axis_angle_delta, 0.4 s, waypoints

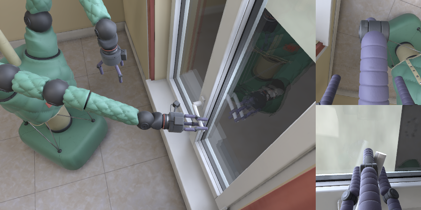R 923 113 798, 88 46 -11, 20 -56 -80, 29. L 473 142 834, 0 0 -100, 0 -100 0, 102. Camera 967 -391 1644, -25 49 -83, 88 47 1

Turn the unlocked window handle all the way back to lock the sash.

right position: -2.3 2.8 -5.5; rotation: 0.67 0.74 0.04 26.4; gripper: 0.0
left position: 0.1 0.0 -0.1; rotation: -0.94 -0.05 -0.35 0.1
